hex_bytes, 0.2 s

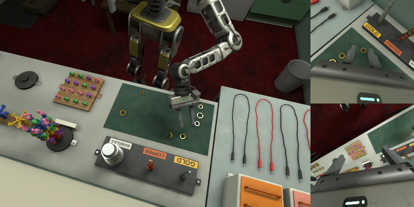R -184 359 570, 0 100 0, 86 0 -51, 110. L 134 672 279, 18 71 -68, -97 0 -26, 37. Base. Camera 759, 1 88 48, 100 -1 0

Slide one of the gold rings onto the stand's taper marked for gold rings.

8008008008008008000006C56137EC8C9810723A8F800800800
